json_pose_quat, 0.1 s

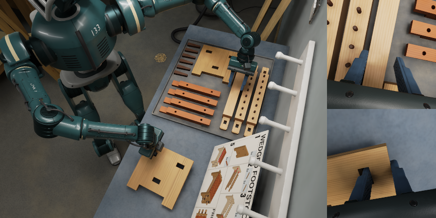R 481 71 869, -11 16 -98, -53 83 20, 31. L 420 514 899, 26 -36 -90, -79 -61 2, 45. Base. Camera 888 -50 1863, -47 20 -86, 50 87 -7
{"right": {"position": [0.481, 0.071, 0.869], "rotation": [0.031, 0.279, -0.955, -0.095], "gripper": 0.031}, "left": {"position": [0.420, 0.514, 0.899], "rotation": [0.107, 0.875, -0.428, 0.199], "gripper": 0.045}, "base": [0.000, 0.000, 0.000]}

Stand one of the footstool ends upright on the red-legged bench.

{"right": {"position": [0.489, 0.079, 0.898], "rotation": [0.040, 0.240, -0.956, -0.166], "gripper": 0.000}, "left": {"position": [0.420, 0.514, 0.898]}}
